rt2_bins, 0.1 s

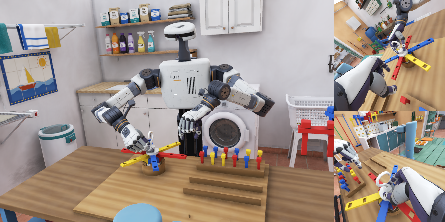R 630 -122 119, -16 70 -69, 97 23 1, 10, tips 15 28 124, 15 63 125, 6 45 63, -10 42 56, -22 42 51. L 624 39 164, 9 -15 -98, -49 85 -18, 30, tips 15 -16 124, 15 -77 125, 7 -44 74, -10 -40 66, -22 -39 59. Base. Camera 1635 104 570, -95 -14 -28, -12 99 -8

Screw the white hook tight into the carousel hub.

0 128 128 128 129 129 104 255 128 128 128 128 128 128 128 128 128 128 128 128 128 128 128 128 128 128 128 128 128 177 128 128 128 128 128 128 128 128 128 128 128 128 128 128 128 128 128 128
